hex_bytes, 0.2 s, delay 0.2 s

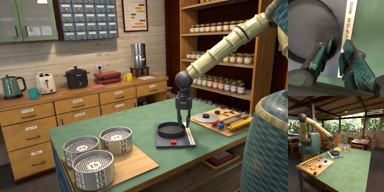R 184 447 1031, 1 100 8, 97 1 -23, 24. Camera 529, -2 27 96, 100 6 0

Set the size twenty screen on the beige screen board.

69B6487A17FC7E8802C88
